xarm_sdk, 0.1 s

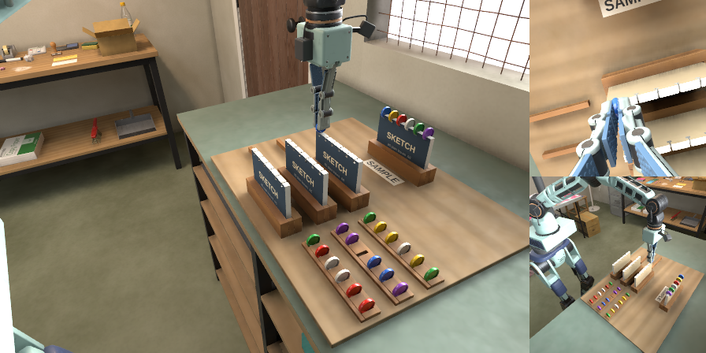R 667 99 149, 0 -1 -100, -20 -98 1, 4. Base. Camera 212 -377 457, 45 70 -56, 81 -58 -7
arm.set_servo_cartesian([667.4, 99.2, 148.7, 179.7, -0.1, -11.5])
arm.set_gripper_position(23)
base.move(0.0, 0.0, 0.0)

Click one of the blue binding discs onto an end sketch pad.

arm.set_servo_cartesian([667.4, 99.2, 142.7, 179.7, -0.1, -11.4])
arm.set_gripper_position(0)
base.move(0.0, 0.1, 0.0)
